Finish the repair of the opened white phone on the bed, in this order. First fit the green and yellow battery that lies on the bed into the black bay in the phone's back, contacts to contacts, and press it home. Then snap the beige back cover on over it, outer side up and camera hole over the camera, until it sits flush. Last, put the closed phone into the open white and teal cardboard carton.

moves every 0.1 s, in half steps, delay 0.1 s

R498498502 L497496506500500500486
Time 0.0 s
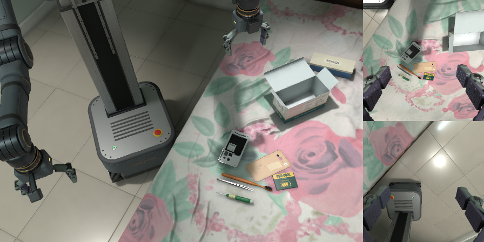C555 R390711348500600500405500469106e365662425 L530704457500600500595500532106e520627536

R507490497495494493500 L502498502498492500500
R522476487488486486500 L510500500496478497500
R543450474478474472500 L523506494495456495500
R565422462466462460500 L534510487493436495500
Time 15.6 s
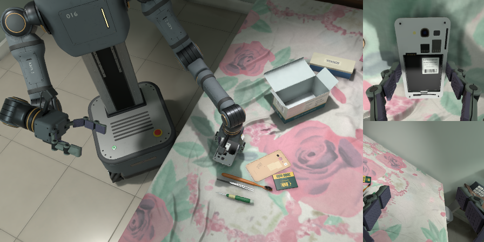C555 R427679362592513464474450417106e357733432 L515798423495599509410491543075e482741491

hold
L493478503498500498500
L483460505
L450456518495502495500
L416466533493504495500
L387486547491504494500
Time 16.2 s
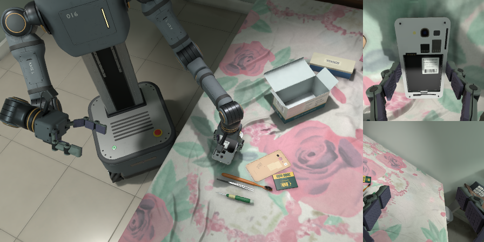C555 R427679362592513464475450417106e357733432 L513795424496600509410493544075e481742494

L378500553488504496500
L392518551488502498500
L418532543490500498500
L449538528
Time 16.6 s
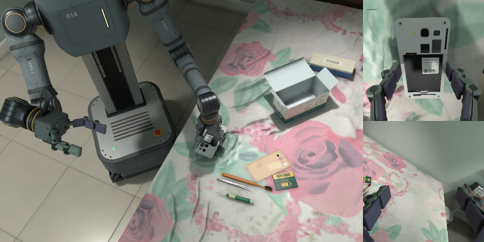C555 R427679362592513464474450417106e357733432 L496793431500600502411499546075e471750507

L473536516
L489528506
L495518503
L498510502
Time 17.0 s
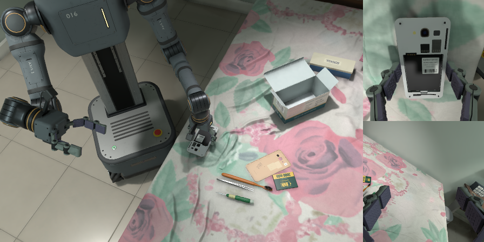C555 R427679362592513464474450417106e357733432 L489799435500600500411501546075e465752512

L498504502500500500517
hold
hold
L500500502
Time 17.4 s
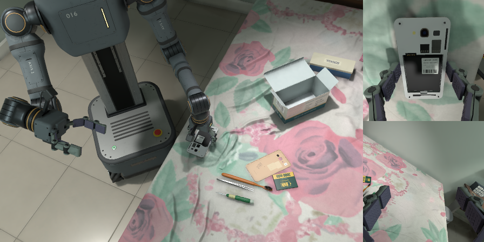C555 R427679362592513464474450417106e357733432 L489801435500600500411500546082e465752512

L500496502
L500482502
L500466502
L500450500
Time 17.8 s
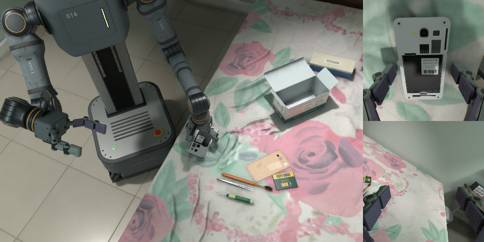C555 R427679362592513464474450417106e357733432 L489800435500600500411500546092e464752512

L500446502
L500456500
hold
hold
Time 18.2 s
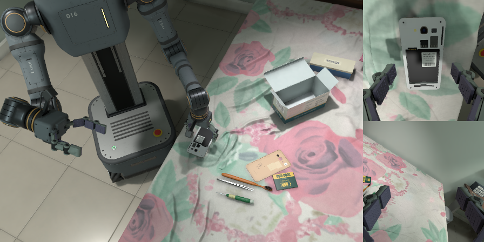C555 R427679362592513464474450417106e357733432 L489793435500600500411501546092e466752512

hold
hold
hold
L502474498
L508452489498498500500
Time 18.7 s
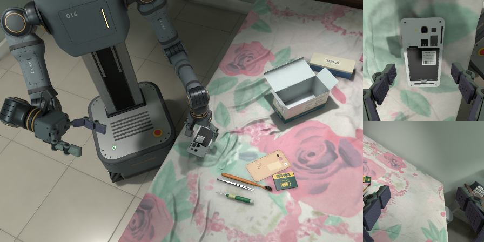C555 R427679362592513464474450417106e357733432 L489792435500600500411500546092e466752511

L533432461494494501503
L560430431488492500500
L586438405484488499500
L603446391482484499500
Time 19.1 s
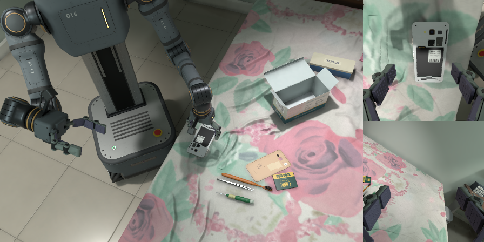C555 R427679362592513464474450417106e357733432 L493784430500600497410501544095e471750507

L611450388480482499500
L617450391478480500500
L620444398476478500500
L623438404473474502500
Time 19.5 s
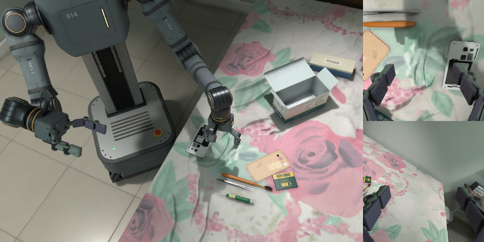C555 R427679362592513464474450417106e357733432 L510776413500599488407505535095e482742493

L626430413471472503500
L626422421471472503500
L627414429469470505500
L626406437467468505500
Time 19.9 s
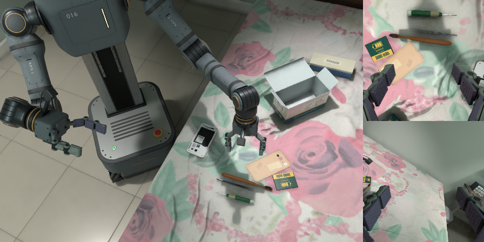C555 R427679362592513464474450417106e357733432 L529767399500597476403506522095e491730483

L626402446466466507500
L623400455466466507500
L613406468466466509500
L599422478470470507500
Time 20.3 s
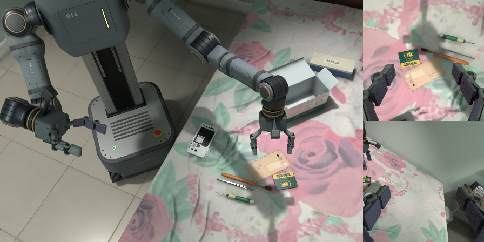C555 R427679362592513464474450417106e357733432 L548753389502592460400504504095e499715476

L571456487477476506500
L543488495
L520506499492492501500
hold
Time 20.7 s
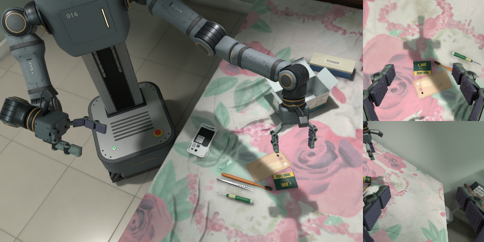C555 R427679362592513464474450417106e356733432 L561744386504586449401499490095e503705474

hold
L498498502
hold
hold
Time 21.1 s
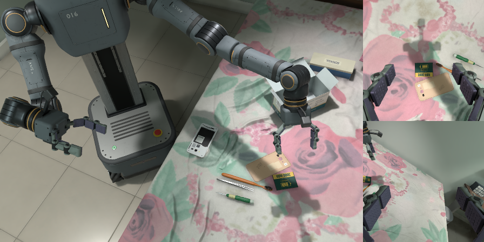C555 R427679362592513464474450417106e357733432 L563745386505585447401499488095e503705474

hold
hold
L494496501
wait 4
R498504502 L498504502
R498514502e500516500 L498514502e499512496
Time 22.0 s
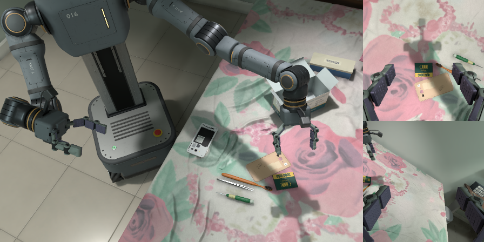C555 R427679362592513464474450417106e357733432 L562745386505585447401499488095e503705474

R498530502e502530498 L498528502e499528496
R498546502e502546498 L496544501e499544496
R498558500e500556502 L498556502e499552496
R498566502e499562506 L498566502e498556498
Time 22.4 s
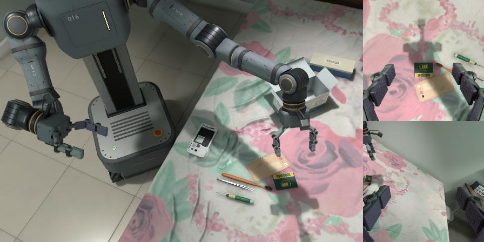C555 R427683362592513464475450417106e356737433 L562749386505585447401499488095e503709474

R498564502e499562504 L497564504e498556498
R498560502e500560502 L495560503e498556498
R498554502e500556498 L495552503e499554496
R498554502e500556498 L498552502e499552496
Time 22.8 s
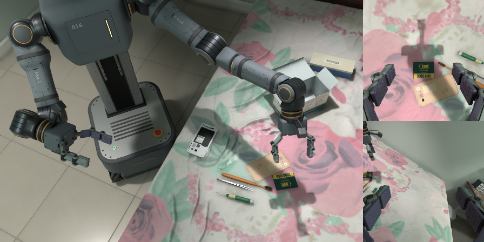C555 R427693362592513464474450417106e356746433 L562760386505585447401499488095e503718474

R498556502e500556498 L498552502e499552496
R498556502e500558500 L498554502e499552496
R498554502e500556498 L498552502e499552496
R498554502e500556498 L498552502e499554496
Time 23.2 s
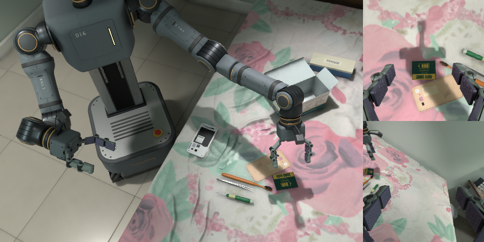C555 R427702362592513464474450417106e356755433 L562768386505585447401499488095e503727474

R498556502e500558498 L498554502e499554496
R498558502e500558498 L495556503e499556496
R498556502e500558500 L496556501e498556498
R498554502e500556498 L496552501e498554498
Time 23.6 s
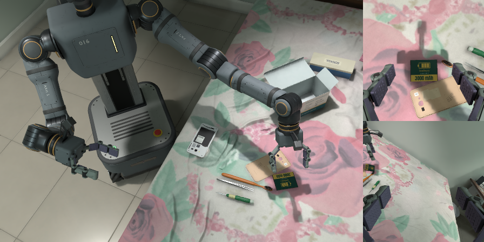C555 R427711362592513464474450417106e356764433 L562777386505585447401499488095e503736474

R498554502e500556498 L498552502e499552496
R498550502e501554496 L498550502e501552496
R498542502e503550492 L498542502e501550496
R498528500e503536492 L498528502e501538496
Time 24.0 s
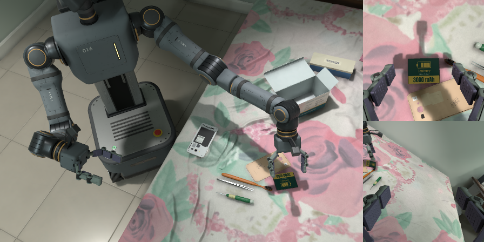C555 R427720362592513464474450417106e356773433 L562786386505585447401499488095e503745474

hold
hold
hold
R498500502
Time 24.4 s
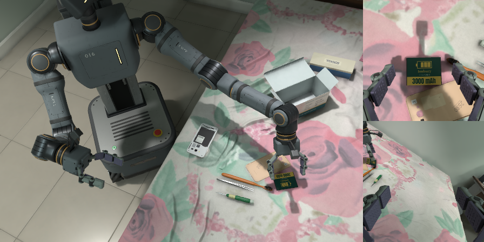C555 R427723362592513464474450417106e357778432 L562790385505585447401499488095e503750474

hold
R498500502
hold
L498502502
L498510502
L498520502
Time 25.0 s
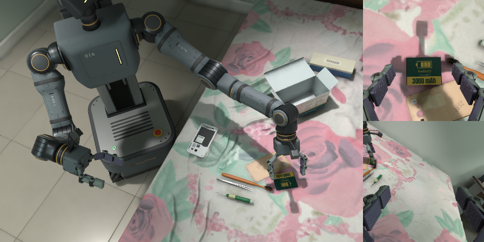C555 R427724362592513464474450417106e357778432 L562790386505585447401499488095e503750474

L496532501500500498500
L496540501502498498500
L496540501
L498534502
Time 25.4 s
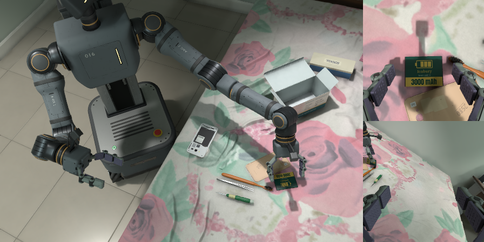C555 R427724362592513464474450417106e357778432 L562793386505585448401499488095e503751474

L498524502
L497514504
L497506504
hold
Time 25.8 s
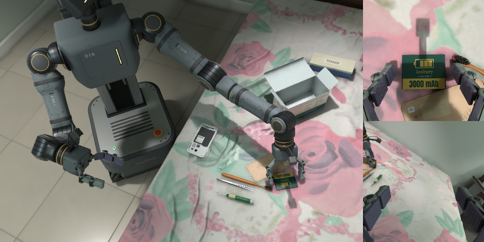C555 R427724362592513464474450417106e357778432 L562799385506585448401499488095e502752473

hold
L498498502500500500475
hold
L498496502
hold
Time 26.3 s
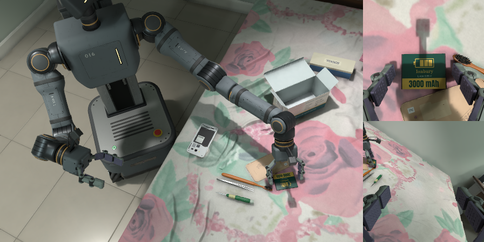C555 R427724362592513464474450417106e357778432 L562800386506585448401499488095e502752474

hold
hold
hold
hold
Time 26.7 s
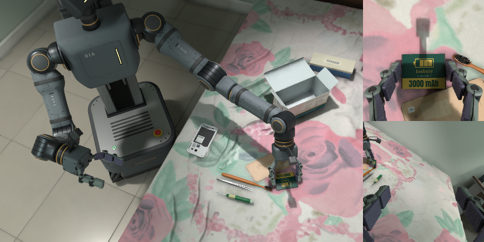C555 R427724362592513464474450417106e357778432 L562800386506585448401499488077e502752474

L498500502500500500492
hold
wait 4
L496498501
R498492502e500492500 L496492501e498492498
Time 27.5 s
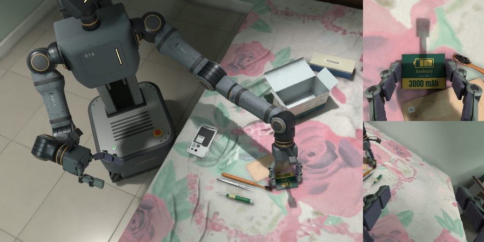C555 R427724362592513464474450417106e357778432 L562800386506585448401499488077e502752473

R498482502e500482500 L496482501e498482498
R498468502e500470500 L498468502e498466498
R498454502e500456500 L498452502e500454498
R498442502e500446498 L498440502e500444498
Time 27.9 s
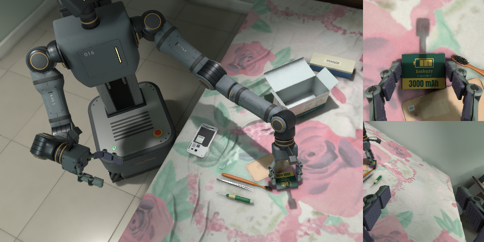C555 R427721362592513464474450417106e357776432 L562797386506585448401499488077e502750474

R498432502e503438494 L498430502e500440498
R498432502e503438494 L498430502e500440498
R498434502e503440496 L498432502e500440498
R498440502e500442498 L498438502e500440498
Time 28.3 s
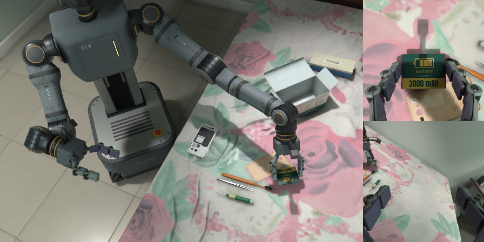C555 R427711362592513464474450417106e357767432 L562787386506585448401499487077e502742474

R498440502e500442498 L498438502e500440498
R498444502e500444500 L497442504e500442498
R498444502e500444500 L497442504e498442498
R498444502e500444500 L497442504e498442498
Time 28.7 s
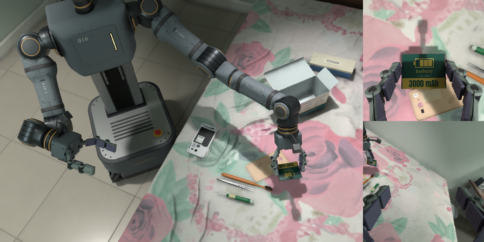C555 R427702362592513464475450417106e357758431 L562778386506585448401499487077e502733474

R498444502e500444500 L498442502e498440498
R498444502e500444500 L498442502e499440496
R498442502e500444498 L498440502e499440496
R498442502e500444498 L496440501e498442498
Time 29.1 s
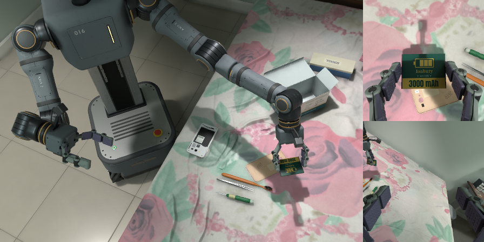C555 R427693362592513464475450417106e357750431 L562770386506585448401499487077e502724474

R498444502e500444500 L496442501e498442498
R498442502e500444500 L496442501e498440498
R496442501e500442500 L498440502e498440498
R496444501e500444500 L498442502e498440498
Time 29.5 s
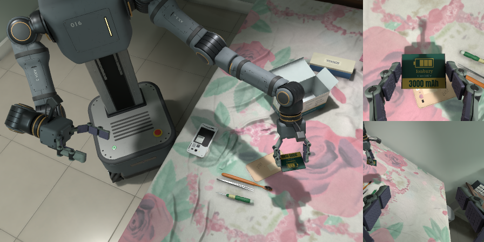C555 R427685362592513464475450417106e357741431 L562761385506585448401499488077e502716474

R496446501e500446500 L497442504e498442498
R498444502e500444500 L497442504e498442498
R498444502e502444500 L497442504e498440498
R498442502e502442500 L498440502e499440496
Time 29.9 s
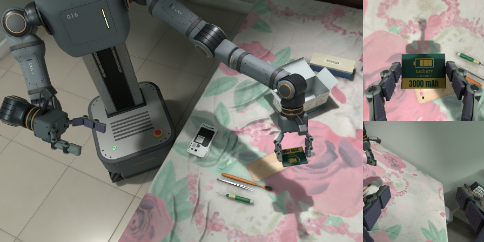C555 R427676362592513464475450417106e357733431 L562753386506585448401499487077e502707474

R498444502e502444500 L496442501e499440496
R498446502e500444500 L496444501e499442496
R498450502e499448504 L496450501e499442496
R498460502e499454506 L497458504e499446496
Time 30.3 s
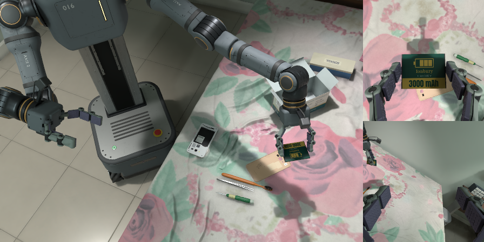C555 R427668362592513464475450417106e357724432 L562744385506585448401499487077e502699474

R498472502e499468506 L497470504e499460496
Le499474496
hold
hold
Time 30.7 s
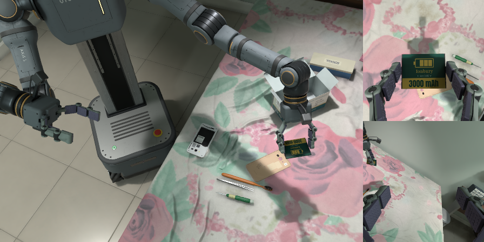C555 R427664362592513464475450417106e357718432 L562740386506585448401499488077e502692474

hold
hold
L481510507505514497500
R496496501 L461530514509530493500
L431556525516554488500
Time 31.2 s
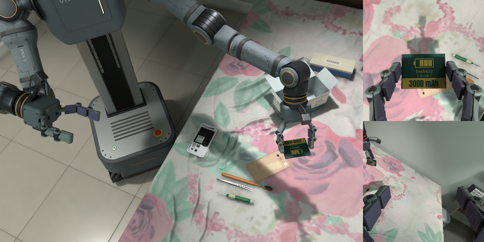C555 R427664362592513464474450417106e357718432 L561741386505586449400500491077e502692474

L409576536522572487500
L393588547524586488500
L386592554524594490500
L383590562521598493500
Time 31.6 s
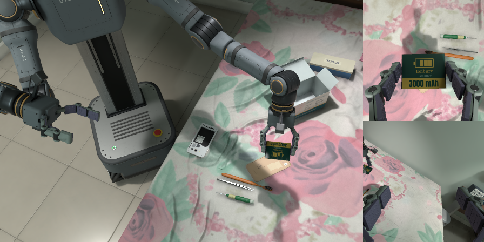C555 R427664362592513464475450417106e356718432 L548753391494591459404506528077e499700476

L381586570521600497500
L380582576518600501500
L379578582515600505500
L380572588513600508500
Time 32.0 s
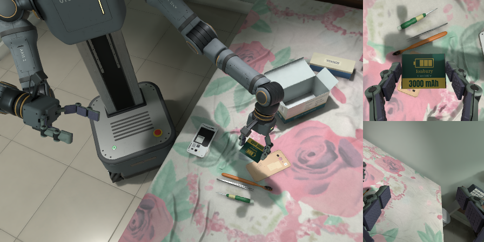C555 R427664362592513464475450417106e356718432 L531767401479595476432503573077e495709480

L381566594510600512500
L383558598507600517500
L384552603505598521500
L387546607502598525500
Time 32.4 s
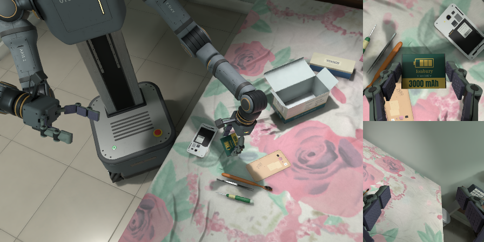C555 R427664362592513464475450417106e356718432 L513778415467594496479496598077e489718486

L391540608501594529500
L402538602499586530500
L415536589499574528500
L441538565498552522500
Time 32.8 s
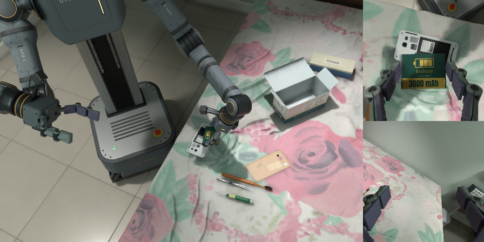C555 R427664362592513464475450417106e356718432 L496785431457589515528497596077e484726494

L463536541500532514500
L482526521
hold
L497504504
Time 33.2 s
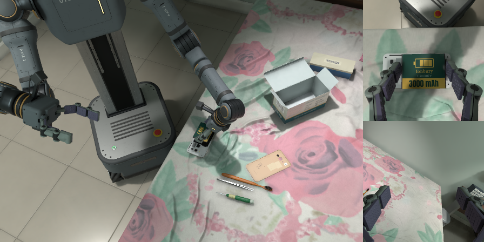C555 R427664362592513464474450417106e356718432 L491790438453585523545500589077e480729496

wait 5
L500498500
hold
hold
hold
L500504502
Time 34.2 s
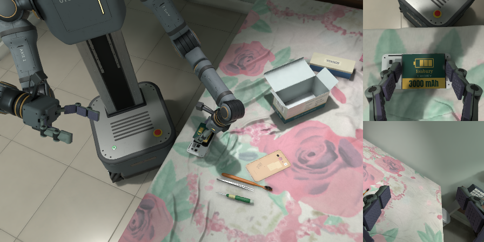C555 R427664362592513464474450417106e356718432 L491791438453585524545500589077e480729496

L500512502
L500520502
L500526502500502500500
L500526502
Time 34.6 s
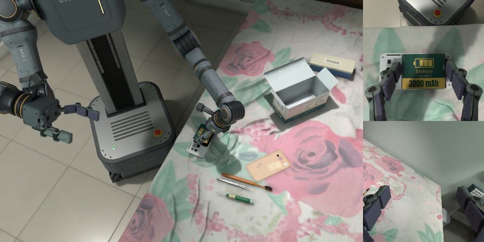C555 R427664362592513464474450417106e356718432 L491792438453585524545500589077e480728495

L500524502
L500516500500500500500
L500510500
hold
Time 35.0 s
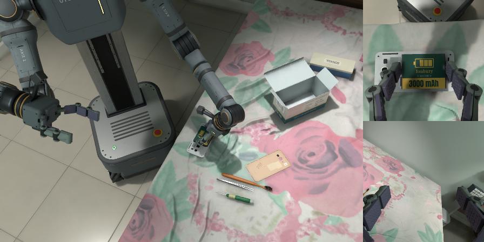C555 R427664362592513464474450417106e356718432 L491797438453585524546500589077e479728493

L500502502500500500510
L500500502500500500509
hold
hold
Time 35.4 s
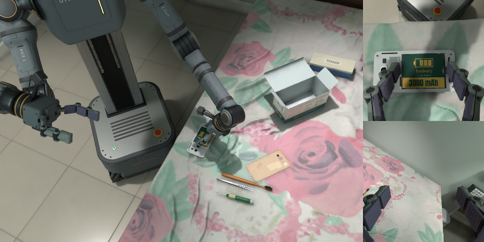C555 R427664362592513464474450417106e356718432 L491797438453585524546500589085e479728493

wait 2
L498496502
L498490502
L498482502
L500476502
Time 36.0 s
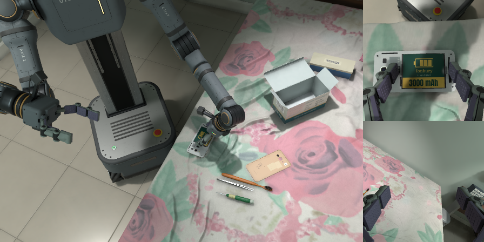C555 R427664362592513464474450417106e356718432 L491797438453585524546500589086e479728493

L500474502
L500480502
hold
hold
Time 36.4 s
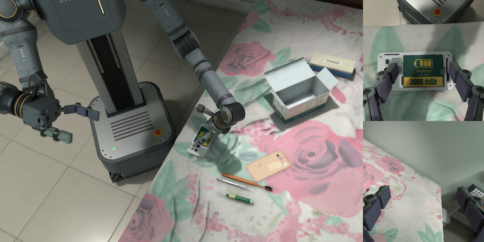C555 R427664362592513464474450417106e356718432 L491794438453585524546500589086e480728494

hold
hold
L498498502497500495460
L498500502494500489460
L496502501492500485460
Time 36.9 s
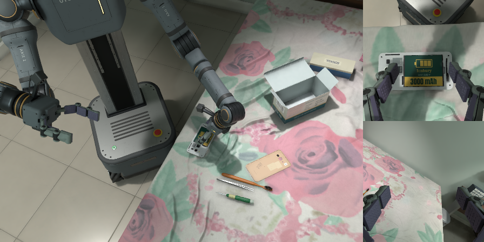C555 R427664362592513464474450417106e356718432 L491794438454585524546500589086e480728495

L496502501490500484500
L496502501490500484460
L496502501490500484460
L496502501491500482460
